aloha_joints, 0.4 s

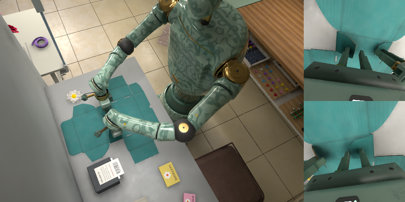R joints 60 6 -46 69 85 -113 85, 567 -33 24, 3 23 -97, -10 -97 -24, 29. L joints 87 20 -91 67 116 -86 66, 579 82 49, -2 -21 -98, -10 -97 21, 30. Torso joints 289. Base. Camera 688 479 1117, -30 -36 -88, -85 51 8
[1.522, 0.340, -1.597, 1.176, 2.018, -1.503, 1.145, 0.27, 1.043, 0.105, -0.810, 1.199, 1.476, -1.974, 1.477, 0.27, 0.289, 0.000, 0.000, 0.000]

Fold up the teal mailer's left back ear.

[1.456, 0.318, -1.583, 1.107, 1.975, -1.444, 1.071, 0.28, 1.034, 0.100, -0.809, 1.175, 1.458, -1.945, 1.445, 0.27, 0.289, 0.000, 0.000, 0.000]
